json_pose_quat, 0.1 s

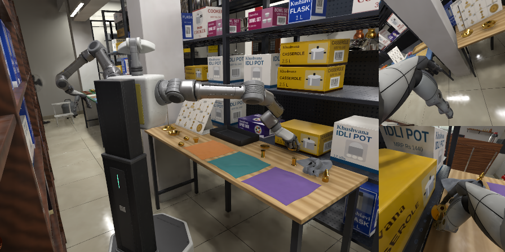R 537 -740 34, 39 -20 -90, -46 -89 0, 30, tips 13 20 134, 16 83 135, 7 48 68, -11 47 60. L 100 650 270, 0 0 -100, -100 0 0, 104, tips 9 10 133, 25 -112 135, 7 -113 135, -11 -113 131. Base. Camera -915 -985 597, 79 54 -28, 55 -83 -6
{"right": {"position": [0.537, -0.740, 0.034], "rotation": [0.052, 0.947, -0.229, 0.219], "gripper": 0.030, "thumb": [0.013, 0.020, 0.134], "index": [0.016, 0.083, 0.135], "middle": [0.007, 0.048, 0.068], "ring": [-0.011, 0.047, 0.060]}, "left": {"position": [0.100, 0.650, 0.270], "rotation": [0.001, 0.707, -0.707, -0.001], "gripper": 0.104, "thumb": [0.009, 0.010, 0.133], "index": [0.025, -0.112, 0.135], "middle": [0.007, -0.113, 0.135], "ring": [-0.011, -0.113, 0.131]}, "base": [0.000, 0.000, 0.000]}

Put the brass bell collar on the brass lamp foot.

{"right": {"position": [0.531, -0.737, 0.039], "rotation": [0.056, 0.942, -0.228, 0.239], "gripper": 0.015, "thumb": [0.013, 0.040, 0.130], "index": [0.018, 0.063, 0.131]}}
